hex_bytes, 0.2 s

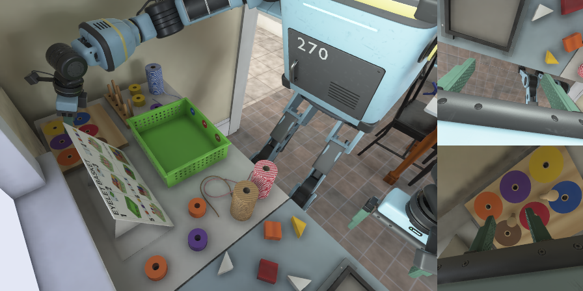R -423 539 547, -30 95 -10, -28 1 96, 50. L 344 460 170, 0 100 0, -68 0 73, 110. Base. Camera 1327, 4 75 67, 100 -6 0

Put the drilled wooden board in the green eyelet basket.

7B38058F28008008008B6800800800800800800000800800800
